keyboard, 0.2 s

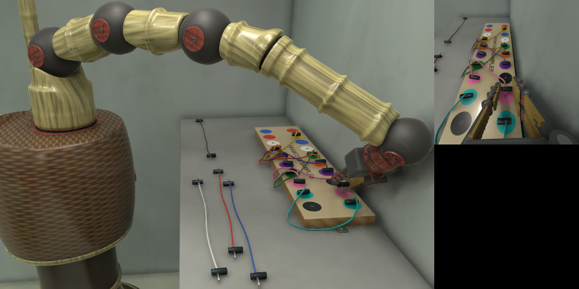R 309 413 801, -5 65 76, 99 -4 9, 28. Base. Camera 475, 0 37 93, 100 0 0

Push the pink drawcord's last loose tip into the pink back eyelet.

> f1 s2 k5 x2
